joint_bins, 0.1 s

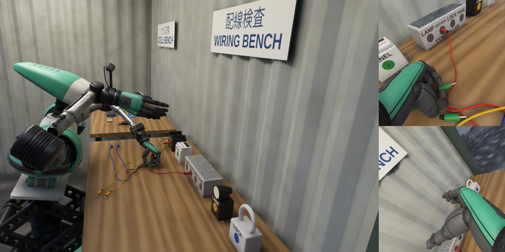R joints 14 110 51 141 68 -87 164, 445 -236 406, 92 34 -21, 33 -94 -8, 96, tips 15 -12 123, 21 106 124, 4 106 125, -13 107 122, -28 104 102. L joints 117 51 -115 120 -104 32 -121, 473 19 5, -19 -37 -91, -89 45 0, 0, tips 18 -34 106, 19 -55 108, 7 -44 65, -10 -41 58, -22 -40 52. Torso joints 176. Base. Camera 242 -1192 625, 32 90 -30, 95 -32 5

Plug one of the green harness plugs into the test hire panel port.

128 128 128 128 128 128 128 255 128 128 128 128 128 128 128 128 128 128 128 128 128 128 128 127 128 133 135 108 144 162 0 128 127 128 128 128 128 128 128 128 128 128 127 128 128 128 128 128 128 128
